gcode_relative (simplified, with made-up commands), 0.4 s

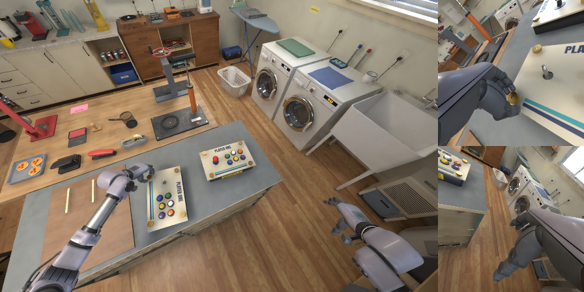R 398 -420 193, 0 0 -100, 100 0 0, 96, tips 15 -12 123, 26 105 124, 5 106 125, -16 106 122, -40 102 103. L 441 457 75, -1 -1 -100, -98 18 1, 32, tips 15 -24 124, 23 -70 125, 5 -70 125, -11 -40 65, -27 -37 59. Base. Head 11 57. Camera 228 14 855, 53 11 -84, 20 -98 0

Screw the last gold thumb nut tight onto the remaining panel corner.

T2 G91 G1 X0.4 Y0.5 Z0.0 A-0.1 B0.2 C44.8 S32.0
T2 M100 (little) 0.4 0.0 1.1
